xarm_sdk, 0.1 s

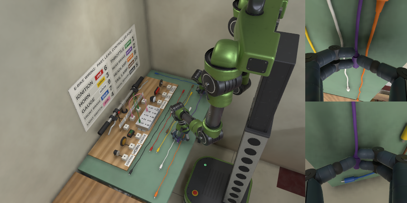R 295 -405 -1, 17 -31 -94, 98 1 18, 3, tips 0 -9 126, 12 11 130, -12 11 131. L 313 81 1, 16 30 -94, -99 7 -15, 3, tips 0 10 126, 12 -10 130, -12 -11 131. Base. Camera -38 996 1390, 34 -61 -72, -90 -43 -7
right.set_servo_cartesian([295.4, -404.7, -0.7, 169.3, 17.8, 87.3])
right.set_gripper_position(20)
right.move_thumb(0.0, -9.0, 126.3)
right.move_index(11.5, 10.6, 129.8)
right.move_middle(-11.5, 11.4, 131.4)
left.set_servo_cartesian([312.6, 81.4, 1.0, -170.9, 17.7, -91.2])
left.set_gripper_position(20)
left.move_thumb(0.0, 9.5, 126.1)
left.move_index(11.5, -10.0, 129.9)
left.move_middle(-11.5, -11.0, 131.2)
base.move(0.0, 0.0, 0.0)

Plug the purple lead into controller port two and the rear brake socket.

right.set_servo_cartesian([301.6, -386.6, 30.7, 164.4, 11.9, 80.5])
right.set_gripper_position(0)
right.move_thumb(0.0, 0.0, 122.3)
right.move_index(11.5, 1.6, 125.8)
right.move_middle(-11.5, 0.4, 125.4)
left.set_servo_cartesian([319.9, 76.1, 34.6, -164.7, 12.3, -82.6])
left.set_gripper_position(0)
left.move_thumb(0.0, 1.5, 122.1)
left.move_index(11.5, -2.0, 125.9)
left.move_middle(-11.5, -1.0, 125.2)
base.move(-0.1, 0.0, 0.0)
